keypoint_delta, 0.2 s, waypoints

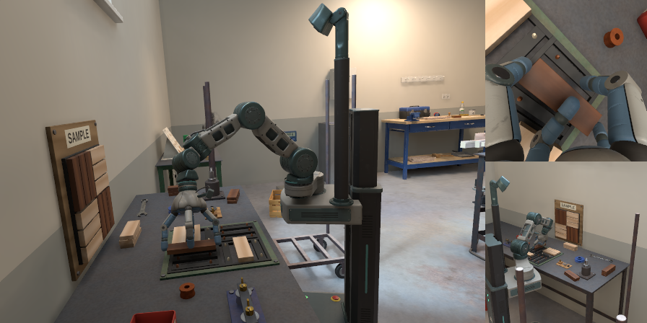R -179 413 889, 6 89 -45, -99 0 -15, 140, tips 0 -79 158, 41 0 158, 0 79 157, 13 0 136. Base. Camera 467, -1 19 98, 100 6 0

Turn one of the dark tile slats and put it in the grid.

R501500501484499496513498500t500505501i500500500m500491501r500500500
